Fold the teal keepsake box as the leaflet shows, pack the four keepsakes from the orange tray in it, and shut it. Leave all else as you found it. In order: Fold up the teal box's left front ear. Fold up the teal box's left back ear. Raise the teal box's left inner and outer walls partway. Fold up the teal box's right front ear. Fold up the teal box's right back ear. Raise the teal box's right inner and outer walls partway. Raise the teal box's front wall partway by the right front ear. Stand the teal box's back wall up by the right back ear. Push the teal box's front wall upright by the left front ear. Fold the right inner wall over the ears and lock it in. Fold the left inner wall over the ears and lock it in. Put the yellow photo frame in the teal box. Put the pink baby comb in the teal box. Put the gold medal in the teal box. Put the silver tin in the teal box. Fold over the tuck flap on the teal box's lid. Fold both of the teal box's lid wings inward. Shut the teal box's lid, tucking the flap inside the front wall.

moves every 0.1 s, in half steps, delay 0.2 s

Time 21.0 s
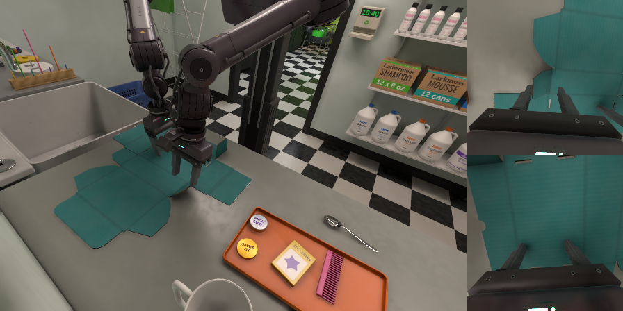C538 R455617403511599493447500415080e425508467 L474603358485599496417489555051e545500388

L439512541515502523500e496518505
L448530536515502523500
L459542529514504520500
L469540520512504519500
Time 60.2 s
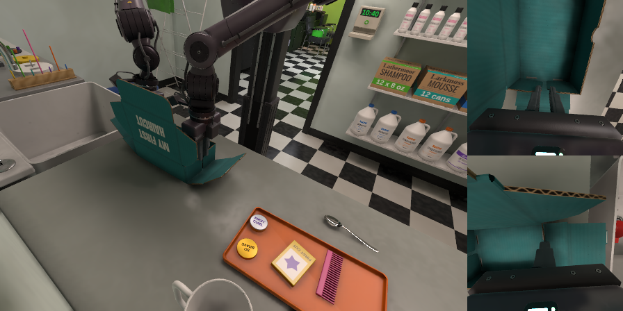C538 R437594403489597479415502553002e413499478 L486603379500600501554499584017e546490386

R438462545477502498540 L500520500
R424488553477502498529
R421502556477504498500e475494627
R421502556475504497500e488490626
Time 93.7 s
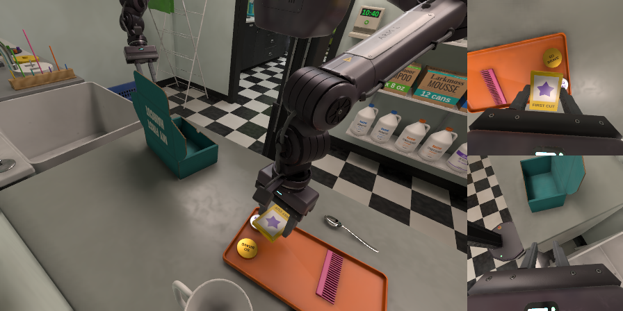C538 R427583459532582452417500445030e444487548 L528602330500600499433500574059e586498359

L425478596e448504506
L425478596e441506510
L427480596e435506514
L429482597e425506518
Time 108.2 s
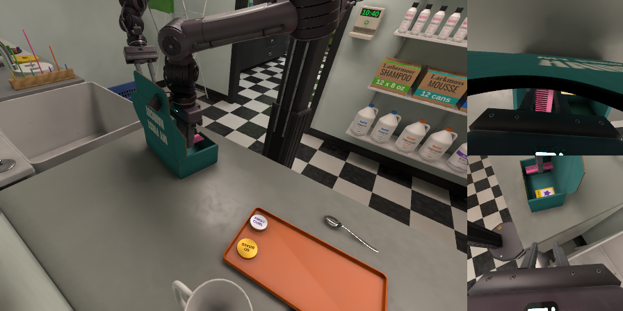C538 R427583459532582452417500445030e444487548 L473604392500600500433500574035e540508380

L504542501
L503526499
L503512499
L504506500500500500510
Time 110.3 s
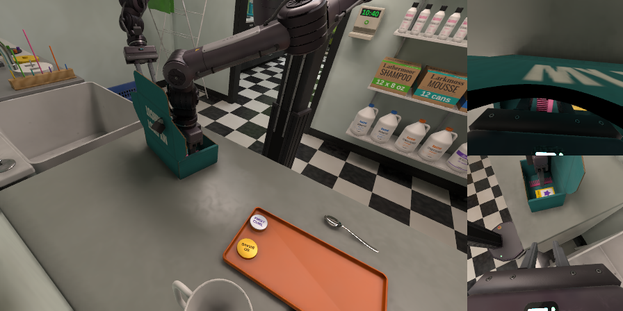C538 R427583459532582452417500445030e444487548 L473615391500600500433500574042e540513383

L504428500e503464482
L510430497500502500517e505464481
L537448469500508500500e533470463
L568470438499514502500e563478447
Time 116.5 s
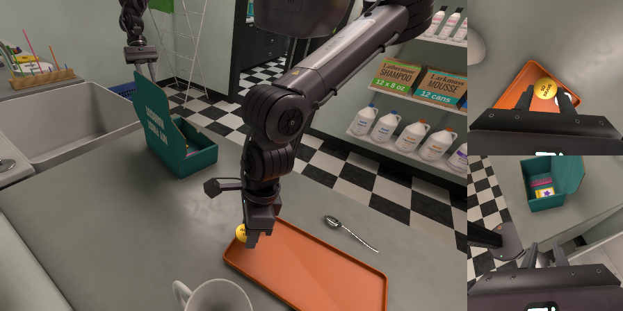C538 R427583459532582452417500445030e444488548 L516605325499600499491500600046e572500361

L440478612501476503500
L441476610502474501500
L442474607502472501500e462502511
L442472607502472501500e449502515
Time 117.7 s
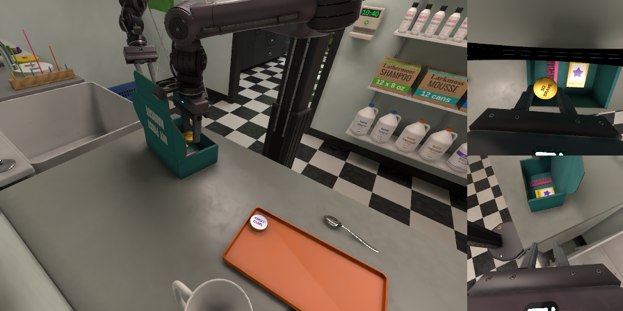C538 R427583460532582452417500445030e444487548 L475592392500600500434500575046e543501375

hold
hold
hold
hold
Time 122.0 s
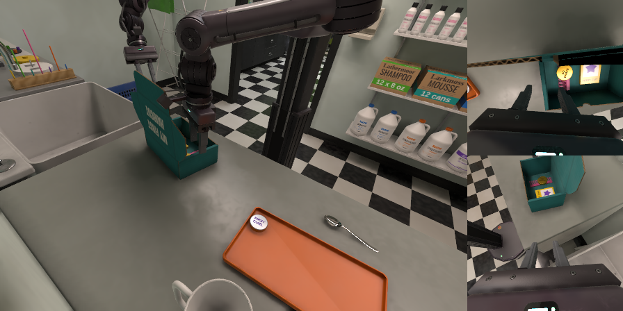C538 R427583459532582452417500445030e444487548 L488595376498600501457499590053e558499366

L575500421500546500500
L573500421498544499500
L574500417498542499500
L575500415498540499500
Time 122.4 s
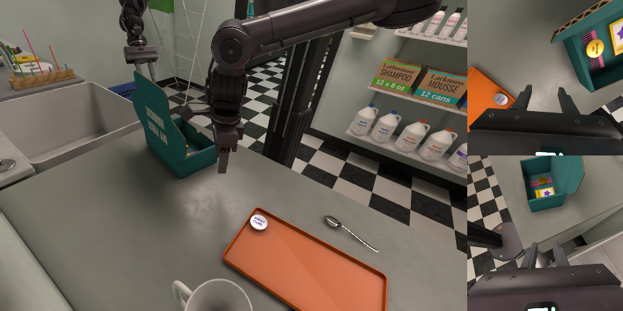C538 R427583459532582452417500445030e444487548 L504595358498600501491499600053e573494360

L575498415498540499500
L574498419499540497500e531480497
L562502432499530497500
L550510446499520497500
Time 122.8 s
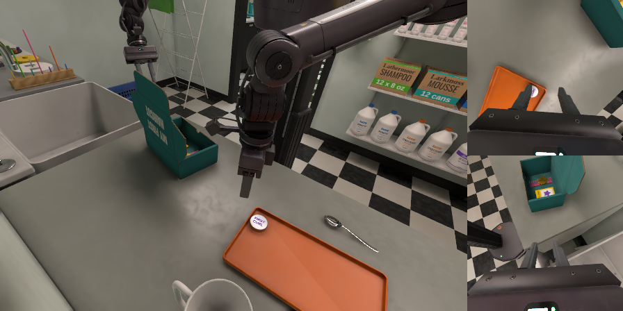C538 R427583459532582452417500445030e444487548 L520595340499600501522500598053e584491358

L530508471500510500500
L509500493500504500500
L501498503
hold
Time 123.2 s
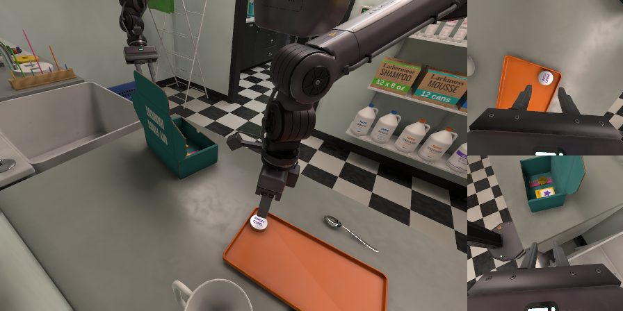C538 R427583459532582452417500445030e444487547 L527597332500600501531499595053e587490358

hold
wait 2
L501500503
hold
hold
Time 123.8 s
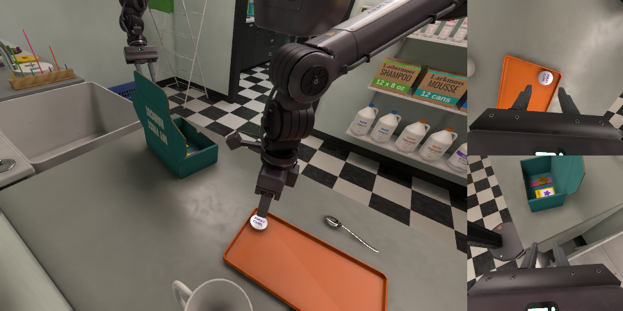C538 R427583459532582452417500445030e444487547 L527597332500600500531499595053e586490358

hold
L503530503
L502564505497498501500
L503578503
L502570501
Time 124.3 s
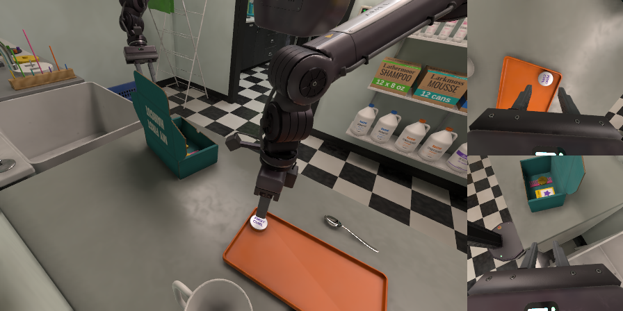C538 R427583459532582452417500445030e444487547 L527602333500600500531500595053e584494359

L501550503
L501528503
L502512501
L504504501
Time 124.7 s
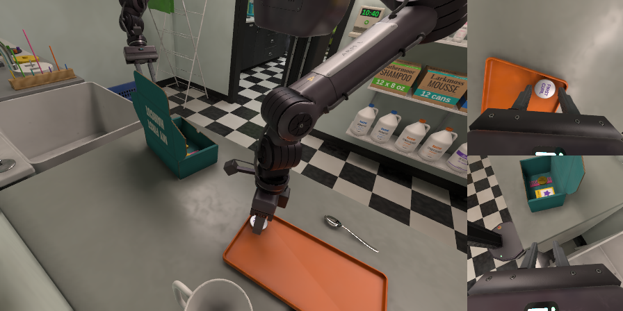C538 R427583459532582452417500445030e444487547 L527615333500600500531500595053e580500360

L502500501
L502500501500500500485
hold
hold
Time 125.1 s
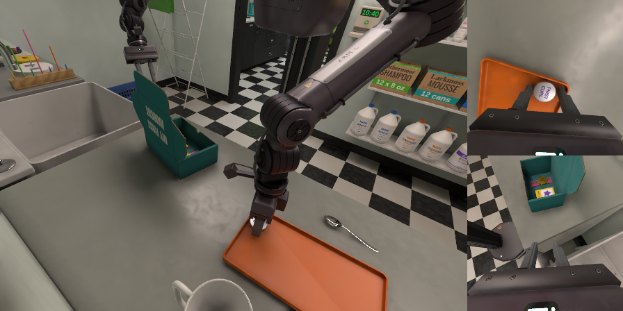C538 R427583459532582452417500445030e444487547 L527617333500600499531501595053e580501360

hold
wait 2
L502498501500500500492
hold
hold
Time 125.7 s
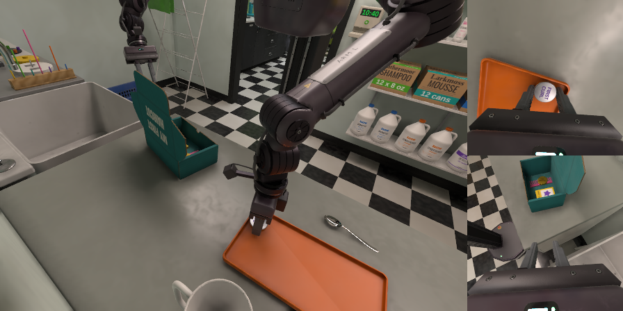C538 R427583459532582452417500445030e444487547 L527617333500600500531500595044e580501360

L501474503
L497450507500498500500
L477438532502486501500e502470494
L452438559502474501500e488476498
L432452577502464501500e469492503
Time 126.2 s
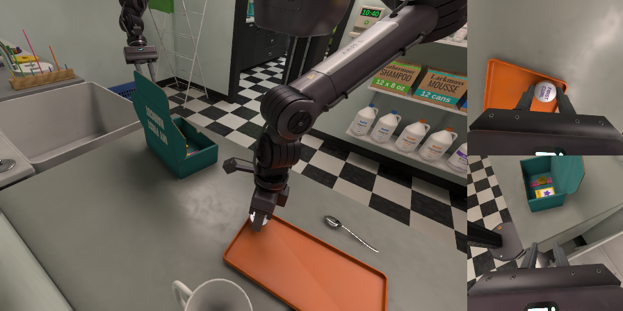C538 R427583459532582452417500445030e444487548 L526610334500600500528500596044e582496359

L422470586502460501500e454506508
L421476590502458501500e446512512
L423476591501458503500e441512514
L425476591501460503500e435510518
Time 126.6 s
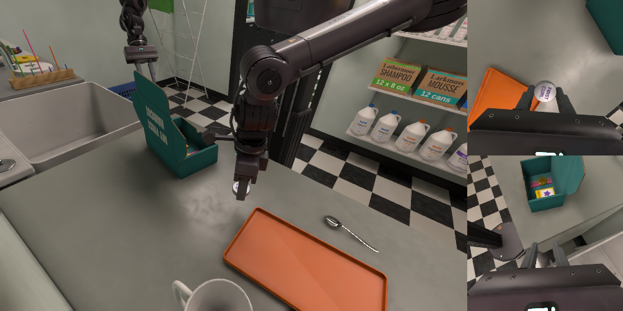C538 R427583459532582452417500445030e444487547 L510601351499600500501500600044e574496360

L427476592502460501500
L427478592503462499500
L427480590503464499500
L425484591500464500500
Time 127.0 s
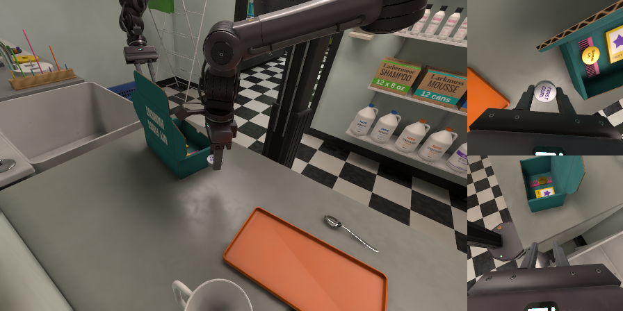C538 R427583459532582452417500445030e444487547 L492595371498600501470499595044e560499365

L423486591498466499500e410508558
L422488586498468499500e404500568
L422490582500470500500e411506577
L432500573500476500500e422510582
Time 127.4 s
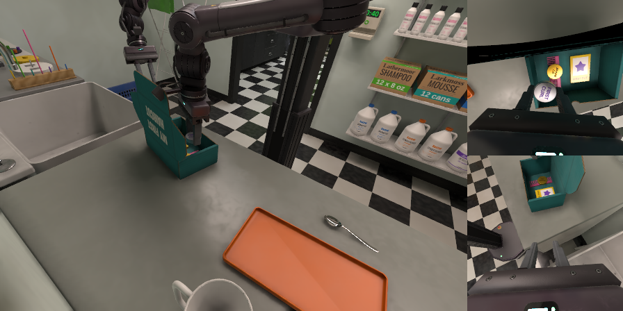C538 R427583459532582452417500445030e444487547 L474592391499600500446499584044e541501377

L446508557500484500500
L472506530500492500500
L495500509
hold
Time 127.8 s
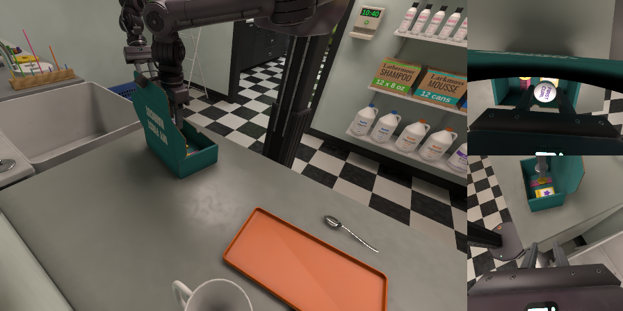C538 R427583460532582452417500445030e444487547 L460593406500600500433500574044e529502391

hold
hold
hold
L499534497
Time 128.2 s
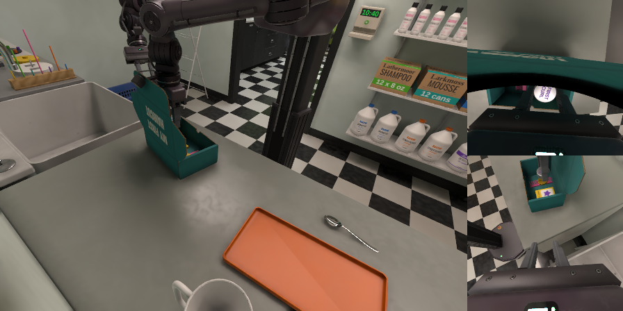C538 R427583459532582452417500445030e444487547 L460593406500600500433500574044e529502391

L495570492
L498582493
L501576496
L504554500
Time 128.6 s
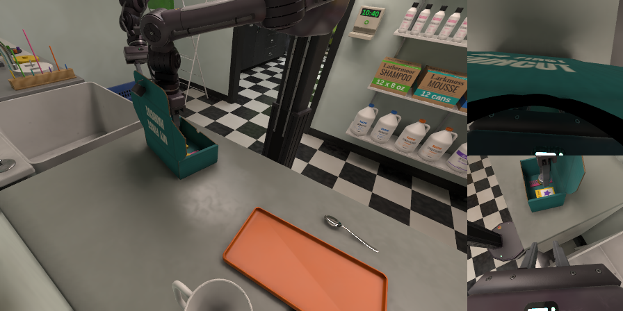C538 R427583459532582452417500445030e444487547 L458603405501600500433500574044e526508398

L504528500
L506512500
L506506500499500502510
L506500500499500502507
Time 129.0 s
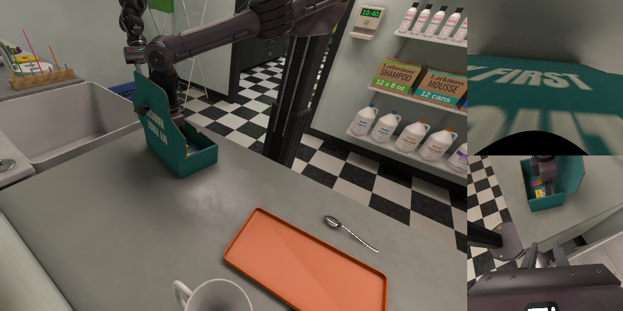C538 R427583459532582452417500445030e444487547 L458614404500600500433500574044e525512404

L506498500500500500500
hold
hold
hold
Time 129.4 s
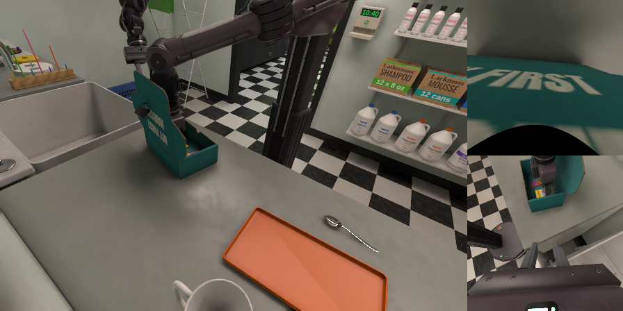C538 R427583459532582452417500445030e444487547 L458615404500600500433500574049e525513404

hold
hold
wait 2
L511496500
L511494500
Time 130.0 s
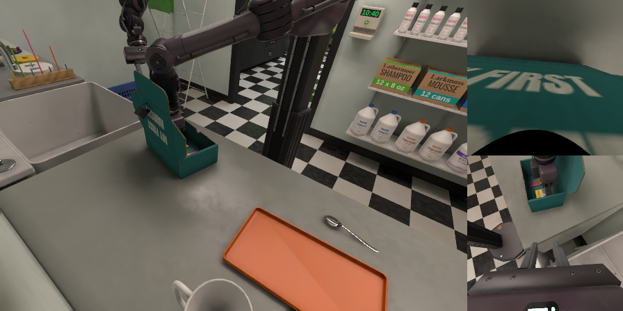C538 R427583459532582452417500445030e444487547 L458615404500600500433500574051e525513404

hold
hold
L506498500
R504498500500500500515
R506478483503500503500 L506490500
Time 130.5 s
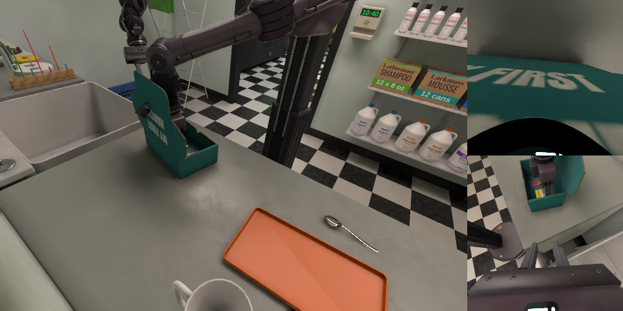C538 R427583459532582452417500445030e444487547 L458614404500600500433500574051e526512403

R511452459503500508500 L506478500
R513432437507498515500 L507460498
R518426425511498521500 L507446498
R520422420511498521500 L506440500
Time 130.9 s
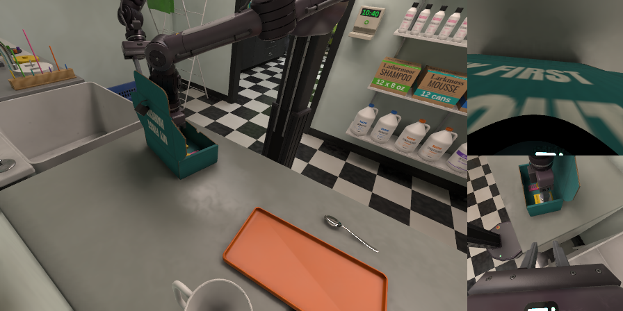C538 R428574452527585455417497444037e443484545 L458610404500600500433500574051e527510399

R518426419511498521500 L506438500500502500484e496466481
R516434418510498523500 L517440489498510506500e522474453
R517444421509500523500e487460410 L532442472494520515500e554480420
R521446416509500521500 L542444458491526522500
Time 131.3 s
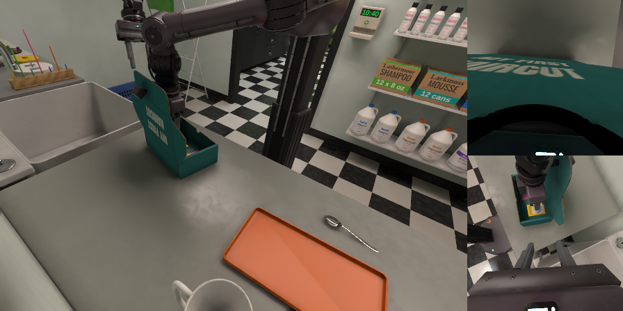C538 R431559434512592462419487442045e439477531 L460597403498600499436499577051e530504390

R522446408510498523500 L546442453491534529500
R522448402510498525500 L545444455492540531500
R521454399510498525500 L539444459492542531500e606486435
R520462396510498525500 L534446466493544529500
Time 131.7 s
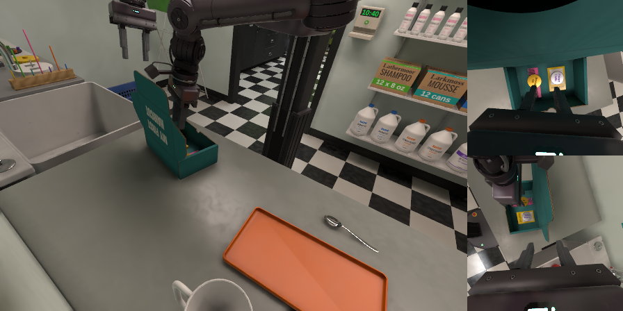C538 R435547413496595469423478441045e440468508 L468584393476597495457494590035e552499369

R521474395510500525500e557472361 L531450469494544528500
R521488399509500523500e567484369 L528452470496546526500
R520506413504498517500e563506391 L527456469497548525500
R515516439502498511500 L524458466498548523500
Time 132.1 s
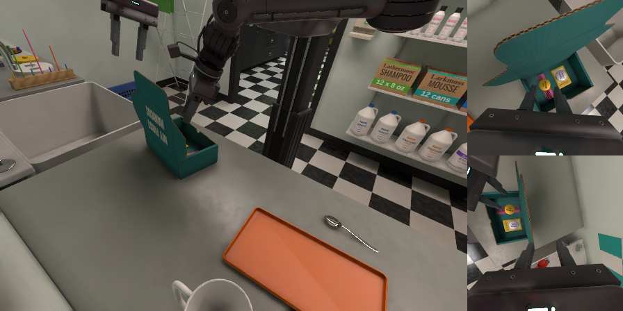C538 R440541390479595476428469438045e451462479 L475573386456590503492493599035e576495360

R505510474 L519462467500548522500
R498502499 L512466468501550520500
L503474465502550518500
L497482458504550517500
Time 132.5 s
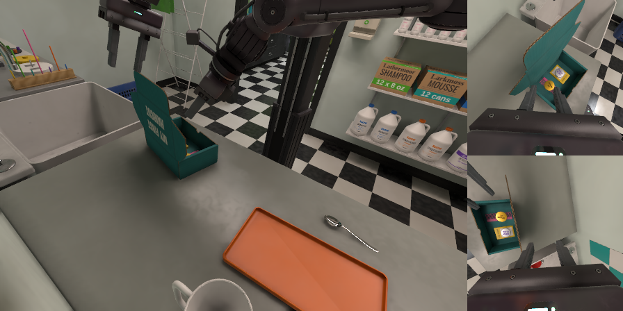C538 R442544380474594477430466437045e457464470 L480565377446581522530495595035e591493359

L492492454505550515500
L487502455506548513500
L485514460507542511500
L484514470505532508500
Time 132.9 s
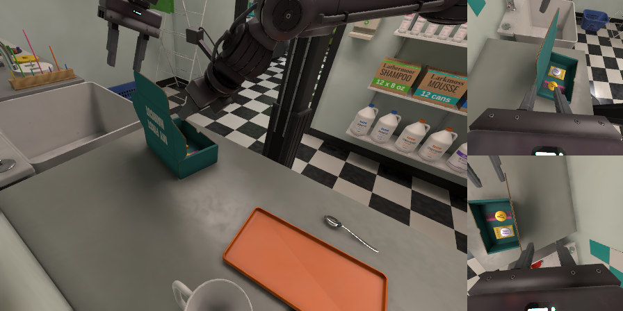C538 R442544381475594477430466437045e457464470 L478563367449574545564497577035e585491358

L492506488503516503500
L499498502
hold
hold
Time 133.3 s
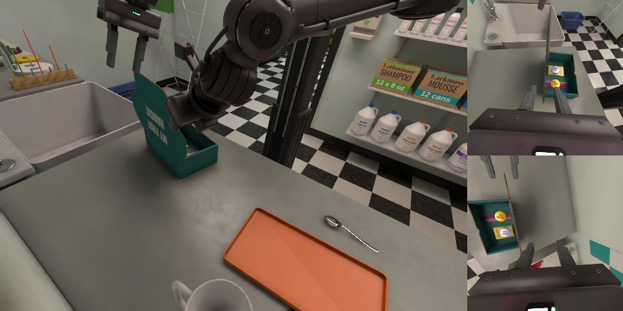C538 R441544381475594477430466437045e457464470 L476566362454570554575497566035e575491360

hold
hold
R496502505 L496500505
L493500506
